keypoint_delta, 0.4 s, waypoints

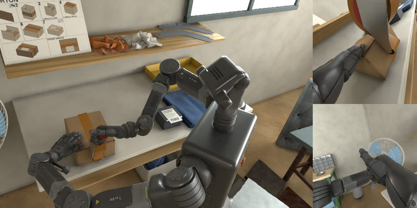R -154 728 664, -47 41 -78, -85 -46 27, 0, tips 68 94 80, 22 44 72, 5 40 70, -11 40 71, -28 47 81. L -296 957 829, 14 90 42, -28 44 -85, 29, tips 55 -104 74, 27 -143 97, 4 -153 102, -18 -145 98, -40 -123 85. Base. Camera 1805, 6 60 80, 99 -10 0

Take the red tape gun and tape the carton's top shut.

R506511486496514511497512510t496502500i500500497m500502495r499501495l500499497 L500504501501500498499506491t499500500i500502502m501506507r500502501l500500500 B500500500
